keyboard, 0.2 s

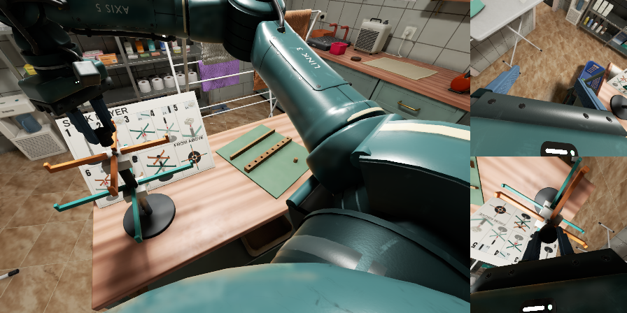R -269 229 313, 0 100 1, -35 1 -94, 31. L -560 227 -138, -62 63 46, 59 0 81, 110. Base. Head -43 44. Camera 554, 0 69 72, 100 0 0

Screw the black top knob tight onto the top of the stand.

R> a1 f1 s1 x9
